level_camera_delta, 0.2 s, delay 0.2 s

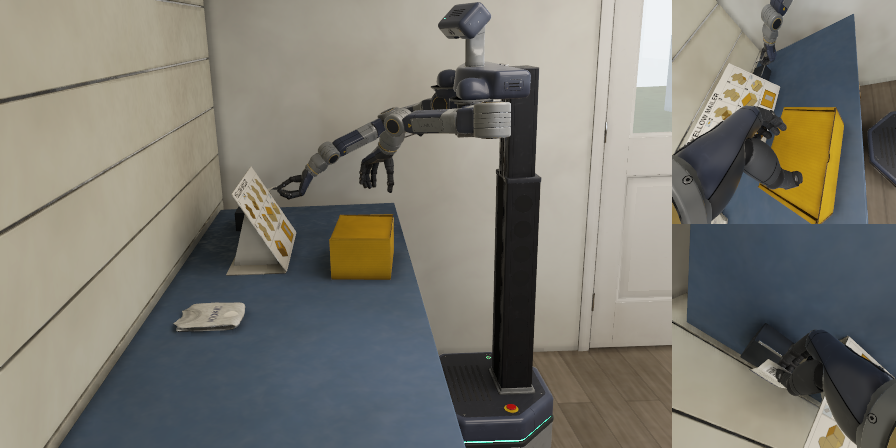R -242 578 2457, -100 9 2, 9 100 0, 0, tips 16 45 122, 20 54 125, 4 54 124, -12 51 121, -28 54 109. L 118 466 1950, 0 100 0, 56 0 -83, 70, tips 15 -4 124, 21 -90 125, 4 -90 125, -13 -90 122, -28 -91 109. Base. Camera 728, -1 29 96, 100 4 0

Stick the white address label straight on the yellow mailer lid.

R535454478500502498500t502520491i500486494m500493497r500501500l500500500 L500500500500500500501t500501500i500499500m500500500r500500500l500500500 B500500500
